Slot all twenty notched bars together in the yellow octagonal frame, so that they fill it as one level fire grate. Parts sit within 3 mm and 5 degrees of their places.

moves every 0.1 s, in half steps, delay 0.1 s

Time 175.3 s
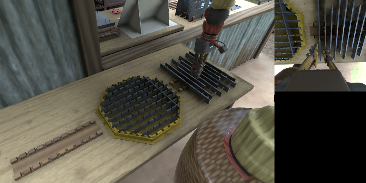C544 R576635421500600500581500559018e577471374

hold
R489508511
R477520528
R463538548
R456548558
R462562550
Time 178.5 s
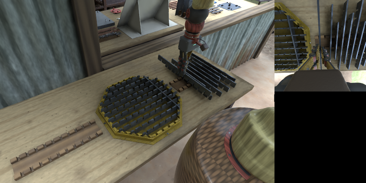C544 R556637427500600501581500558005e564474375

R409490432500498500500
R409494432
R409496432501500501500
R412502432
R416512437
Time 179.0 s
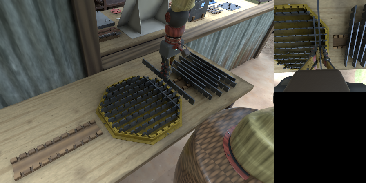C544 R533636411500600502582498558005e549471367

R423522444
R448530462
R473532479
R493520493
hold
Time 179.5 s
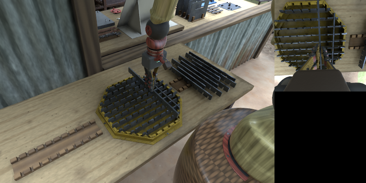C544 R519643400500600502581499558005e539476367

R503494500
R503494497
hold
hold
R503496500
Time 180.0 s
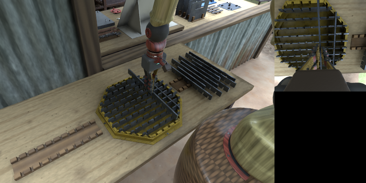C544 R519644400500600502581499558005e539476367

R504496501
hold
hold
hold
R503500500
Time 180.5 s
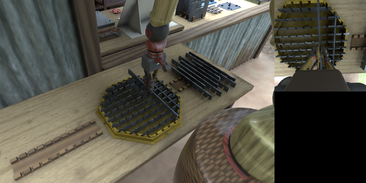C544 R519644401500600502581499558005e539476367

R501506501501500499500
R503512500
R501514499
R503514497
R503514497
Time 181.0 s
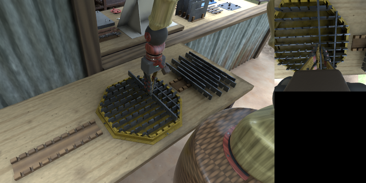C544 R519648401501600502581498558005e537479369

R503510500
R504508499
R504504499
R504504496
R504502499499500499500
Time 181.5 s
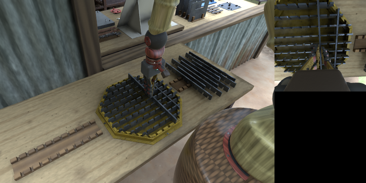C544 R519651400501600502581498558005e536482371

R503504500
R501502501497500500500
R501500501499500499500
R501494501
R501494499500500500500
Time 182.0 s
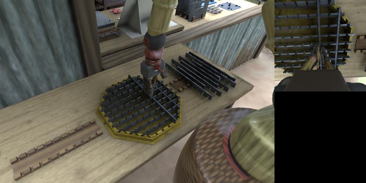C544 R519653401502600500581498558005e535483372

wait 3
R503494500
hold
hold
R503494500
hold
hold
R503496500500500500510
R503496500500500500507
hold
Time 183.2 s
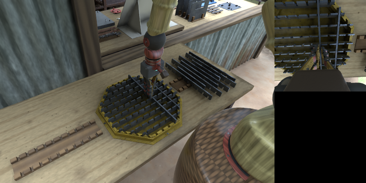C544 R519653401502600500581498558005e535483372

hold
hold
hold
hold
hold
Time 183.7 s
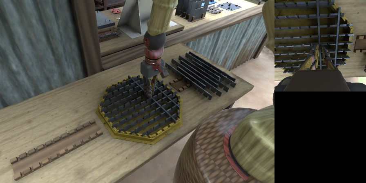C544 R519653401502600500581498558013e535483372

hold
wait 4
R507476501500500500505
R516454507
R540440525
R565446542
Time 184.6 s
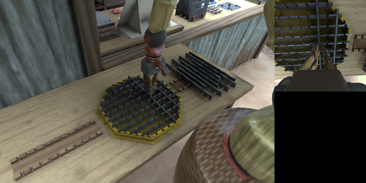C544 R521647402502600500581498558013e540478370

R584456558
R592470563
R595480566500500500500
R595484563
R595486563
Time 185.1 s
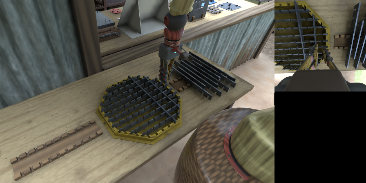C544 R542639417501600500581500558018e558475374

R595488563
R594488565500498500500
R594488565
R591490562
R585490556
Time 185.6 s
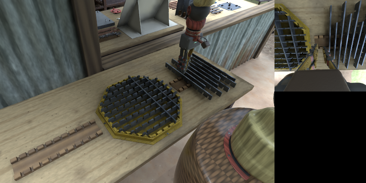C544 R566636434500600499581501559018e573478380

R565490545
R544492530
R521494513
hold
hold
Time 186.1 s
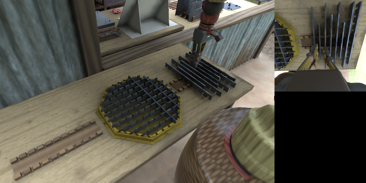C544 R579635444500600499581501559018e579480382

hold
hold
hold
R499496496
R496496496
hold
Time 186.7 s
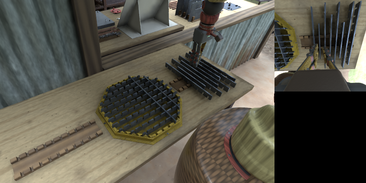C544 R579635443500600499581500559018e579480382

hold
hold
R500512497
R500530497
R499552496
R497562497
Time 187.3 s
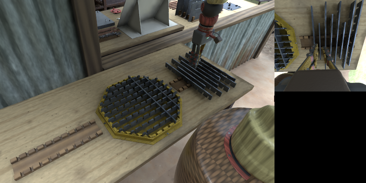C544 R578640443500600499581500559018e579484385

R497564497
R499556499
R500542497
R500528494
R500512497
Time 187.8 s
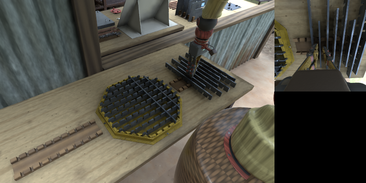C544 R578655443500600499581500559018e579494392

hold
hold
R499496496500502500482
hold
hold
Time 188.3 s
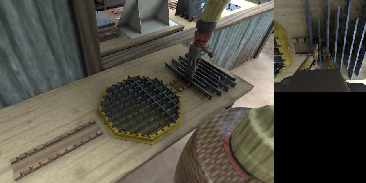C544 R578656443500600499581500558018e579494392

hold
hold
hold
hold
hold
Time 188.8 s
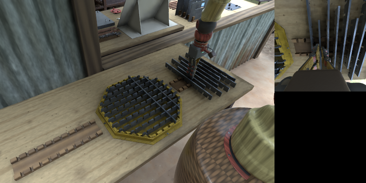C544 R578656443500600499581500558006e579494392

hold
hold
hold
hold
R500478497
R500456497
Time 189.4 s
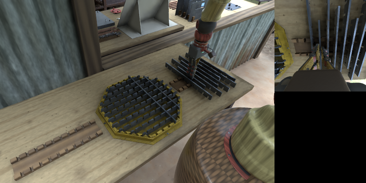C544 R578656443500600499581500558005e579494392

R494426494
R483410486
R456418468503500500500
R431442448
R412468435
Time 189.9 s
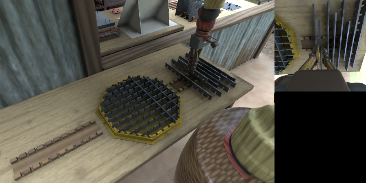C544 R573639439500600501581499558005e574479380

R408482434
R408494434
R409500435501500501500
R414512437
R423524441
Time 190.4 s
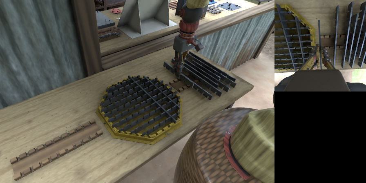C544 R550637423501600502581498558005e559474373

R448534459
R472534477
R490522493500500503500
hold
hold
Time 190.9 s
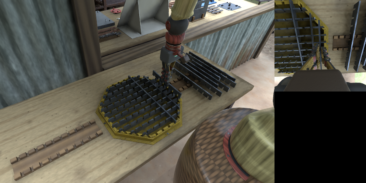C544 R539644415500600502581499558005e553478374

hold
hold
hold
R499504499
R499512499499500499500
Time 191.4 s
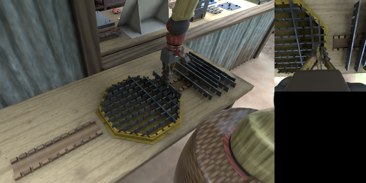C544 R540644415500600502581499558005e553478375

R500520497
R501522499
R501522499
R501516499
R504508501
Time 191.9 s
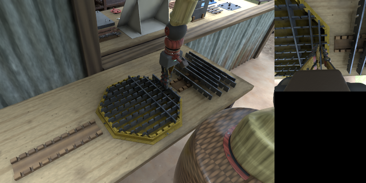C544 R540651415501600501581499558005e552483378

R507500501
R500496494501500501500
R494498489
R497500492
R503502497497500500500
